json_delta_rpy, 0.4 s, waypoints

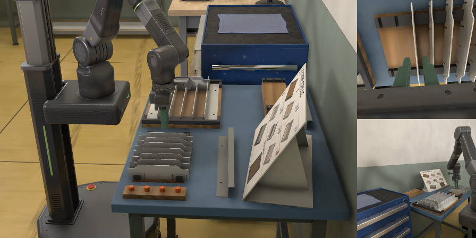R 378 -353 89, 0 0 -100, 0 -100 0, 20. Base. Camera 584 -1818 853, -10 89 -45, 100 9 -3

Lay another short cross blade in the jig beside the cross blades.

{"arm": {"position": {"x": 0.4, "y": 1.3, "z": -33.1}, "rotation": {"roll": -0.2, "pitch": 0.1, "yaw": -0.3}}, "base": {"forward": 0.1, "left": -0.2, "turn_left": 0.0}}
